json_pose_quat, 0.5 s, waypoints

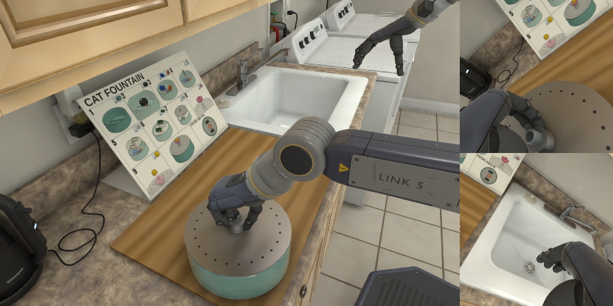R 404 -48 1145, 0 0 -100, 100 0 0, 96, tips 15 -12 123, 21 106 124, 4 106 125, -13 107 122, -28 104 102. L 444 541 1022, 1 0 -100, -97 -23 -1, 24, tips 15 -28 124, 24 -67 125, 6 -67 125, -10 -43 56, -22 -42 51. Base. Camera 198 817 1441, 55 -60 -58, -77 -64 -6
{"right": {"position": [0.404, -0.048, 1.145], "rotation": [0.001, 0.707, 0.707, 0.001], "gripper": 0.096, "thumb": [0.015, -0.012, 0.123], "index": [0.021, 0.106, 0.124], "middle": [0.004, 0.106, 0.125], "ring": [-0.013, 0.107, 0.122], "little": [-0.028, 0.104, 0.102]}, "left": {"position": [0.444, 0.541, 1.022], "rotation": [0.001, -0.785, 0.619, -0.003], "gripper": 0.024, "thumb": [0.015, -0.028, 0.124], "index": [0.024, -0.067, 0.125], "middle": [0.006, -0.067, 0.125], "ring": [-0.010, -0.043, 0.056], "little": [-0.022, -0.042, 0.051]}, "base": [0.000, 0.000, 0.000]}

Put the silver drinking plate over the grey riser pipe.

{"left": {"position": [0.444, 0.541, 1.019], "gripper": 0.026, "thumb": [0.015, -0.027, 0.124], "index": [0.024, -0.069, 0.125], "middle": [0.006, -0.069, 0.125], "ring": [-0.011, -0.042, 0.056], "little": [-0.021, -0.042, 0.052]}}
